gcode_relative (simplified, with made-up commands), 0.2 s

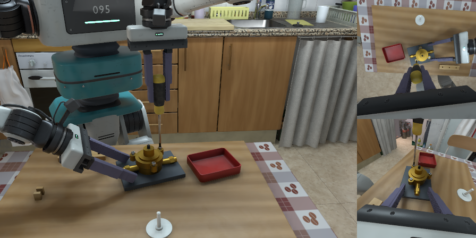R 415 -53 43, 13 79 -60, 99 -16 0, 76. L 407 45 215, 0 0 -100, -24 -97 0, 28. Base. Camera 1007 -244 484, -77 45 -45, 50 87 0

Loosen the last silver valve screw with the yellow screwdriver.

T2 G91 G1 X0.0 Y-0.5 Z2.0 A0.2 B0.1 C12.1 S0.0
